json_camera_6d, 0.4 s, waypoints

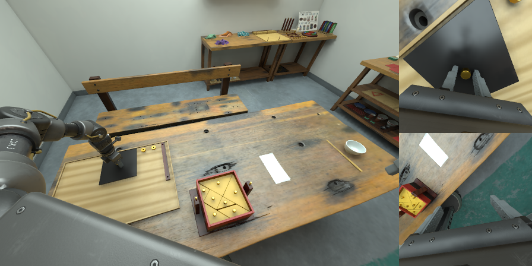R 549 106 359, 0 67 74, 96 20 -18, 110. L -474 179 853, 0 67 74, 87 37 -33, 36. Base. Head 16 48. Camera 1547, 0 -67 -74
{"right": {"position": [0.549, 0.106, 0.359], "rotation": [0.275, -0.714, 0.644, 0.961, 0.204, -0.184], "gripper": 0.110}, "left": {"position": [-0.474, 0.179, 0.853], "rotation": [0.496, -0.644, 0.582, 0.868, 0.368, -0.332], "gripper": 0.036}, "base": [0.000, 0.000, 0.000], "head": [0.278, 0.837]}

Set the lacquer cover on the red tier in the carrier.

{"right": {"position": [0.549, 0.105, 0.360], "rotation": [0.275, -0.714, 0.644, 0.961, 0.204, -0.184], "gripper": 0.110}, "left": {"position": [-0.475, 0.179, 0.854], "rotation": [0.496, -0.644, 0.582, 0.868, 0.369, -0.332], "gripper": 0.000}, "base": [0.000, 0.000, -0.001], "head": [0.278, 0.837]}
